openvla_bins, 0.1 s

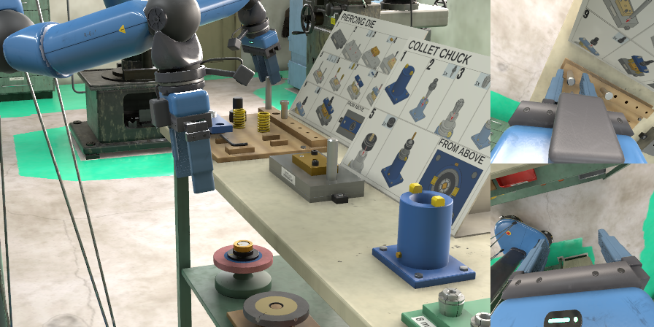R -72 17 1152, 11 97 23, 30 19 -93, 94. L 62 -219 2073, 26 85 46, 60 23 -76, 34. Base. Camera 489, 0 -96 -29

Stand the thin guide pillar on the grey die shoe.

128 128 128 128 128 128 255 128 132 129 128 128 128 93 128 128 128
